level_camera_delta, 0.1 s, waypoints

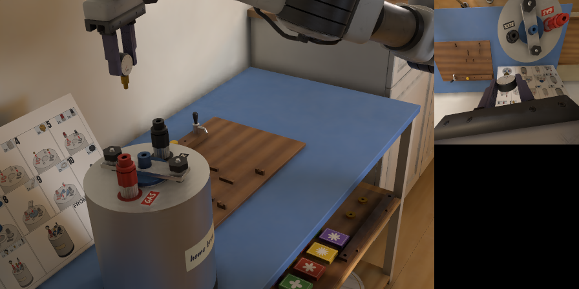R -180 366 913, 0 100 0, -41 0 -91, 38. Base. Camera 776, -2 51 86, 100 5 0

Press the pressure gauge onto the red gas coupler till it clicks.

R504498466499501500490 B500500500
